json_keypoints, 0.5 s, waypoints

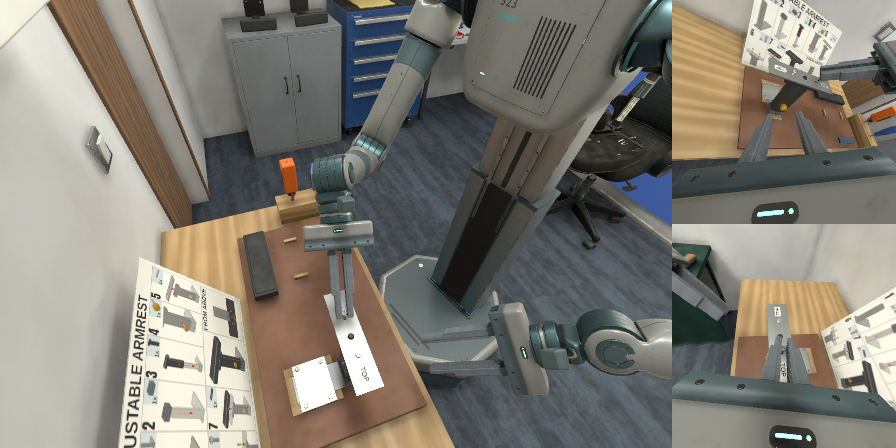R 609 107 248, 35 67 -66, 88 -47 0, 10. L 513 254 213, 57 -58 -58, -21 -79 57, 43. Base. Camera 782 343 809, -37 -56 -74, -83 56 -1
{"right": {"points": [566.7, 27.0, 326.9, 596.2, 113.9, 248.1, 622.4, 100.0, 248.2]}, "left": {"points": [444.3, 323.1, 283.1, 506.3, 228.8, 231.5, 519.9, 278.8, 195.2]}, "base": [0.0, 0.0, 0.000]}

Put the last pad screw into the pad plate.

{"right": {"points": [568.7, 26.4, 318.6, 601.3, 112.3, 240.7, 619.0, 103.0, 240.4]}, "left": {"points": [444.4, 323.2, 283.0, 506.4, 228.9, 231.4, 520.0, 278.9, 195.1]}}
